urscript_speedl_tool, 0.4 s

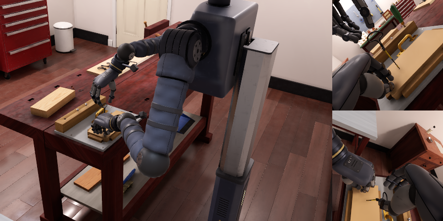R -204 688 1241, 0 100 1, -83 1 -56, 29, tips 15 25 124, 21 69 126, 4 69 126, -12 70 122, -27 71 110. L -201 811 1197, -26 92 28, 63 38 -68, 1, tips 14 -39 124, 21 -55 126, 4 -55 125, -12 -56 122, -28 -58 109. Base. Camera 848, 4 50 87, 100 -7 0

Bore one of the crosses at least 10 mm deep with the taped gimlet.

speedl(in_tool([-0.003, -0.012, 0.001, 0.00, 0.00, -1.69]), a=5) # right
rq_move(177) # right
set_thumb([0.000, 0.000, 0.000]) # right
set_index([0.000, 0.000, 0.000]) # right
set_middle([0.000, 0.000, 0.000]) # right
set_ring([0.000, 0.000, 0.000]) # right
set_little([0.000, 0.000, 0.000]) # right
speedl(in_tool([0.000, 0.000, 0.000, 0.00, 0.00, 0.00]), a=5) # left
rq_move(207) # left
set_thumb([0.000, 0.000, 0.000]) # left
set_index([0.000, 0.000, 0.000]) # left
set_middle([0.000, 0.000, 0.000]) # left
set_ring([0.000, 0.000, 0.000]) # left
set_little([0.000, 0.000, 0.000]) # left
set_base([0.000, 0.000, 0.000])
